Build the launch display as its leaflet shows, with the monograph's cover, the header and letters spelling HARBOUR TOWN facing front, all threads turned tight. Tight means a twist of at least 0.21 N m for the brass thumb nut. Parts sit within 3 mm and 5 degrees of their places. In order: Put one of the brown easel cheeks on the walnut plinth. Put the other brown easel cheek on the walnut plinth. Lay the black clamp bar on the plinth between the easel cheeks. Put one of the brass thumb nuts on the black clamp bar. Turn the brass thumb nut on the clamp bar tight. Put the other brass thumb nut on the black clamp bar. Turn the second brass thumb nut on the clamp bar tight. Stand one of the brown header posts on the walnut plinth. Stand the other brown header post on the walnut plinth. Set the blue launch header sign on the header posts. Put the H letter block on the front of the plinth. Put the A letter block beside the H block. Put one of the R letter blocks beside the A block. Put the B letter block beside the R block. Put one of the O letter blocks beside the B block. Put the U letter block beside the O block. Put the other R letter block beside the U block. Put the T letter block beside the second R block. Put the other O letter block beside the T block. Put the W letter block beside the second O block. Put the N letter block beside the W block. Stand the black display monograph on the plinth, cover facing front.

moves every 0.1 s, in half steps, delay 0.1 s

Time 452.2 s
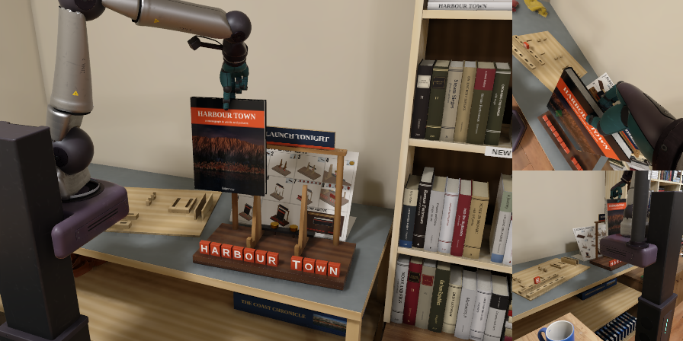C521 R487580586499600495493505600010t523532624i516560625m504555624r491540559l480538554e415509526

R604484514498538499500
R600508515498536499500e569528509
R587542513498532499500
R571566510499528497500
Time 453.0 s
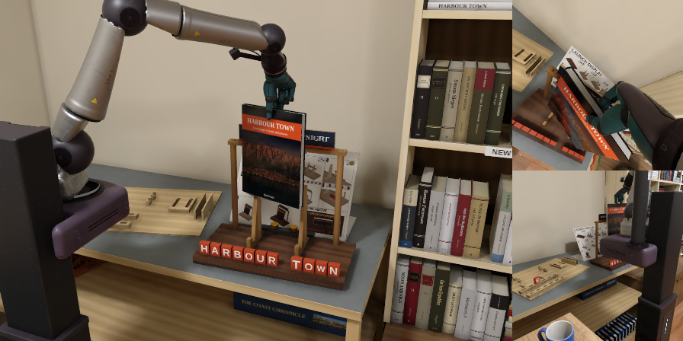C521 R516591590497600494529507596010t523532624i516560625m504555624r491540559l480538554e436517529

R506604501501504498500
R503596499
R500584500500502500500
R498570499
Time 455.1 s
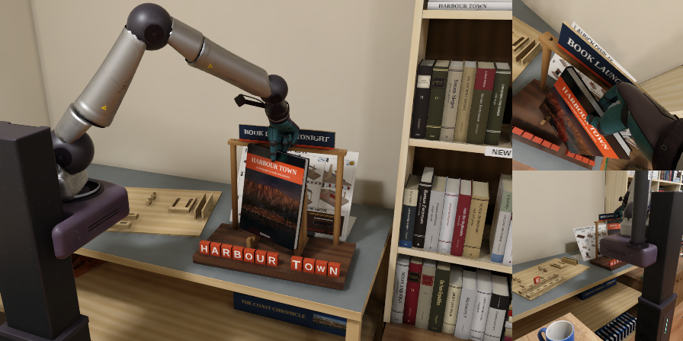C521 R519620591497600493531508595010t523533624i516561625m503556625r491540559l480538554e447524530

R499490497502482501500
R498490499502480501500
R498488499502480501500
R498490499502480501500
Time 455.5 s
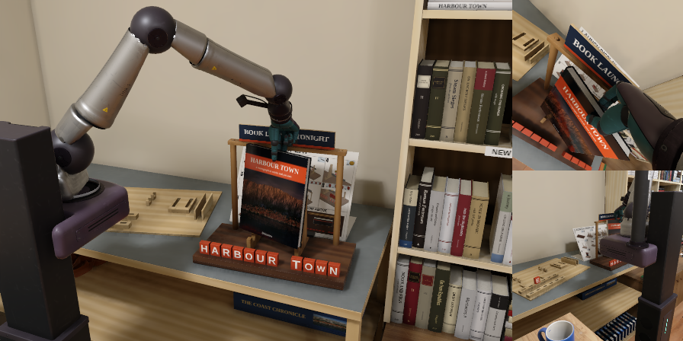C521 R519620591498600493521507597010t523533624i516560625m503556625r491540559l480538554e449526528

R499490497502480501500
R498490499500480500500
R498488499500480500500
R496488498500480500500
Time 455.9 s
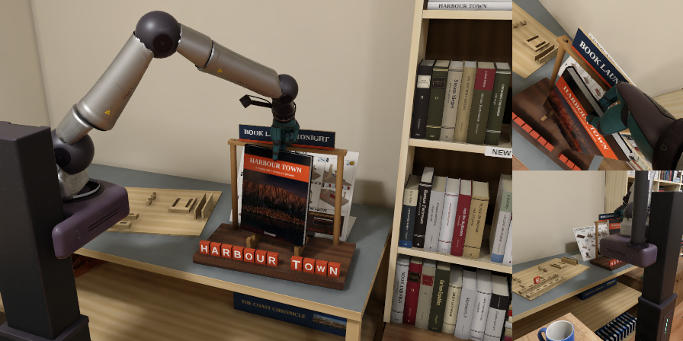C521 R519619591498600494509506599010t523533624i516560625m503555625r491540559l480538554e452528527

R496490498501480503500
R496490498501480503500
R498490499501482503500
hold
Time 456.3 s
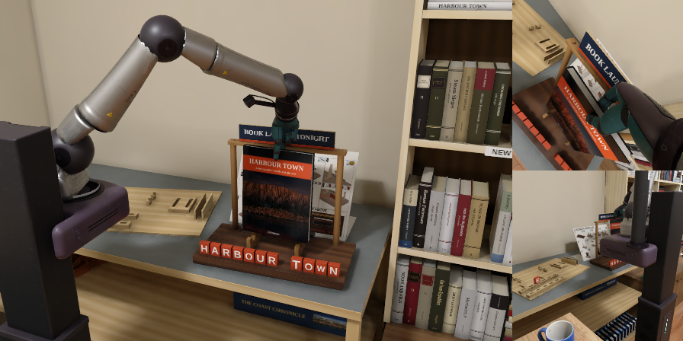C521 R520619591498600494497506600010t524533624i516560625m504555624r491540559l480538554e454531527

R497492496500494500500
hold
hold
hold
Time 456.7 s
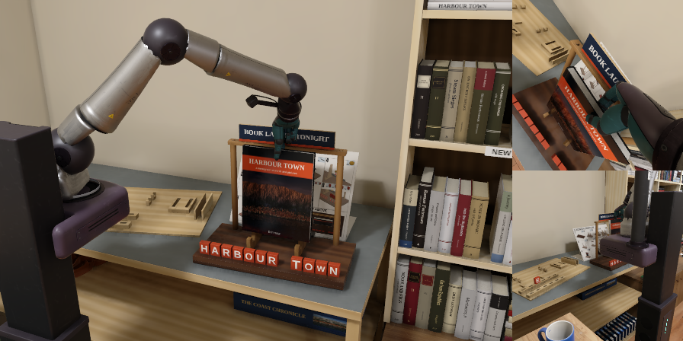C521 R520619591498600494492506600010t524533624i516560625m504555624r491540559l480538554e455532527

hold
hold
hold
R494492499
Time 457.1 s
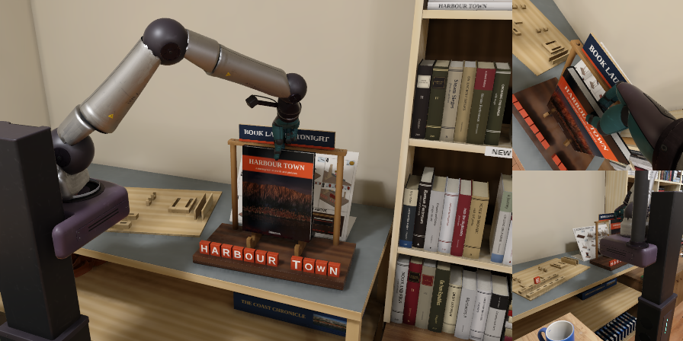C521 R520619591498600494492506600010t524533624i516560625m504555624r491540559l480538554e455532526

hold
hold
hold
hold
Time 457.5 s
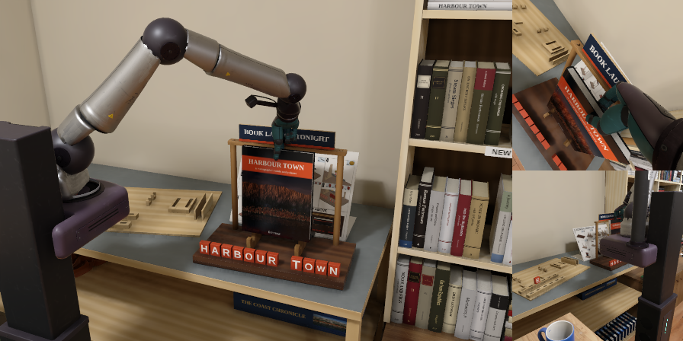C521 R519619591498600494492506600010t524533624i516560625m504555624r491540559l480538554e455532526

R496492498500496500500
R496492498502490501500
R496496498502488501500
R496502498
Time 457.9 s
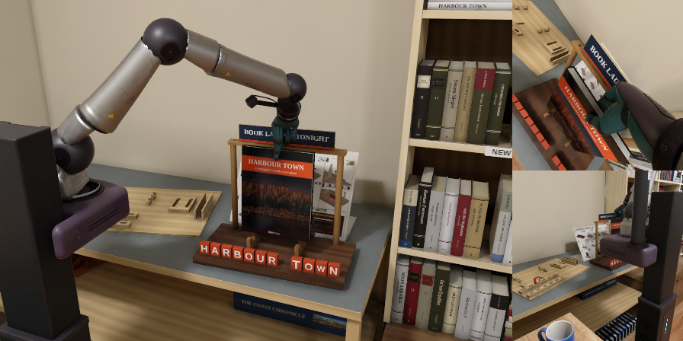C521 R519619591498600495490505599010t524533624i516560625m504555624r491540559l480538554e455532526

R496506498
R496506500
R496506500
R496506498
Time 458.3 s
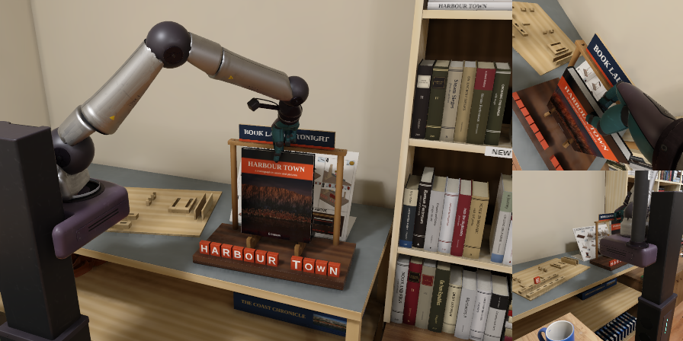C521 R519620591498600495486505599010t524533624i516560625m504555624r491540559l480538554e457534526

R496506498
R496506498
R496506498
R496508498
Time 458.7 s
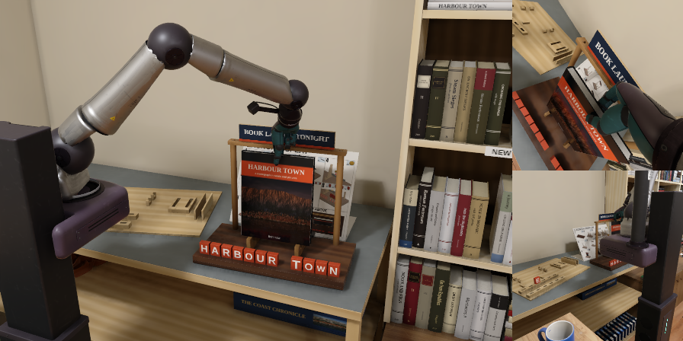C521 R519623591498600495487505599010t524533624i516560625m504555624r491540559l480538554e458534526

R496508498
R496508498
R496506498
R496506498
